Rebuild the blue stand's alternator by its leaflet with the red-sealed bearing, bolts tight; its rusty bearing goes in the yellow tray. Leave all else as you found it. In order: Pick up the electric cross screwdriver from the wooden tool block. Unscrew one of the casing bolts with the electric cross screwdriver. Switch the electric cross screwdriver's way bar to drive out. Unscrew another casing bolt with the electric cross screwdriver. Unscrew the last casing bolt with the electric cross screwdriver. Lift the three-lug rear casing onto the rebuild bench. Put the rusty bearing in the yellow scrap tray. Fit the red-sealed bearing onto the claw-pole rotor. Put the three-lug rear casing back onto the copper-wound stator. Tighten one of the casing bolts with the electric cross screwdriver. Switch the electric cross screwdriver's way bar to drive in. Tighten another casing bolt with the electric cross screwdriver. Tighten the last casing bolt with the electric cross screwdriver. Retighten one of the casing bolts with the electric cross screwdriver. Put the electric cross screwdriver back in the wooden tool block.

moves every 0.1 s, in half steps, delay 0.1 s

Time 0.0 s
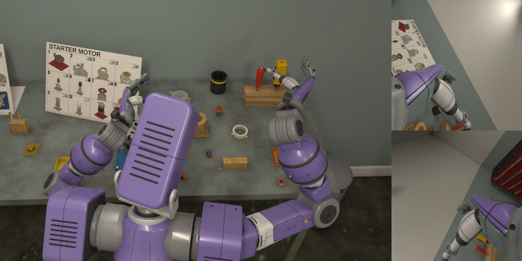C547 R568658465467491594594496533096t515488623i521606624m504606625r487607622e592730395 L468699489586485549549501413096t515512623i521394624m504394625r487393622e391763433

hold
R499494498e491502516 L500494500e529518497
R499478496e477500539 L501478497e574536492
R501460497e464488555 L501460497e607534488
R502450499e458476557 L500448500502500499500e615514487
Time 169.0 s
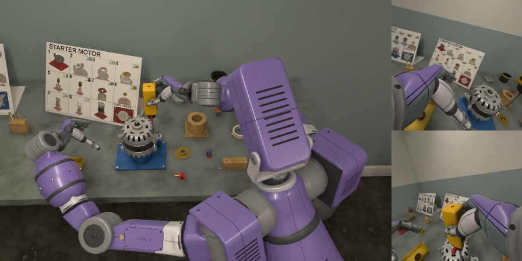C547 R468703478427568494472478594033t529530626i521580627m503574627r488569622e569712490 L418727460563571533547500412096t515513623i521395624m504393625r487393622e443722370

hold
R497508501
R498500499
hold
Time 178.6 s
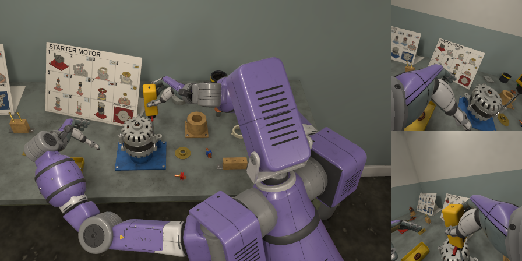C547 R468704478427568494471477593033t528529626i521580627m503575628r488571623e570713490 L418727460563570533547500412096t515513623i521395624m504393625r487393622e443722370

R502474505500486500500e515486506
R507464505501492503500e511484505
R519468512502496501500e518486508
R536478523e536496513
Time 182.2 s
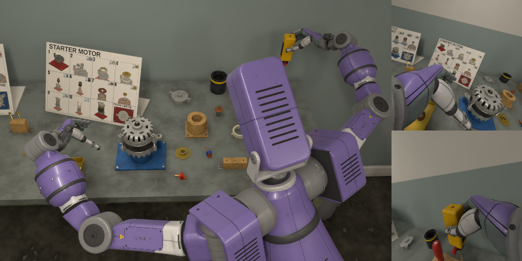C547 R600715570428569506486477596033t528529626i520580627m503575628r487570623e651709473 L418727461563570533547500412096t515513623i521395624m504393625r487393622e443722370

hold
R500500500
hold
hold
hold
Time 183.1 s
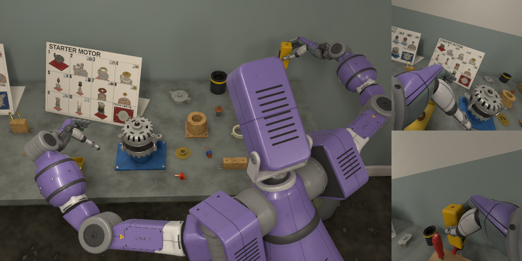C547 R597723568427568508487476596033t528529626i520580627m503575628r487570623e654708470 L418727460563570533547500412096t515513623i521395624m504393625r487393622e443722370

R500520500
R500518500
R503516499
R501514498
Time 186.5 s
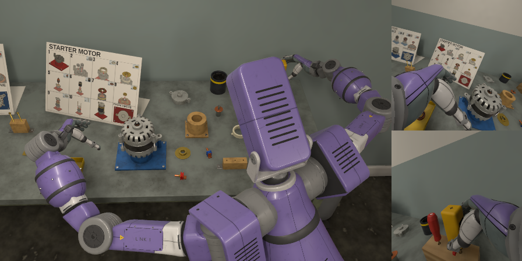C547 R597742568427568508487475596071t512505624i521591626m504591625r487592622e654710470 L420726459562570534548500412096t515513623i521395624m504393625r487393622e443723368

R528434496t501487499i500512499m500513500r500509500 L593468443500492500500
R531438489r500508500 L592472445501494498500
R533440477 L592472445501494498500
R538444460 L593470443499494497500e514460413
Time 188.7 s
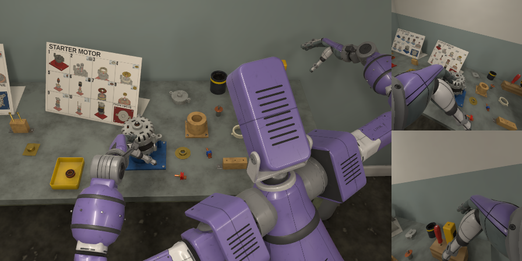C547 R615713553427568508487475596096t515488623i521604625m504606625r487607622e665693453 L464712432557571542559500419096t515513623i521395624m504393625r487393622e450707323

done
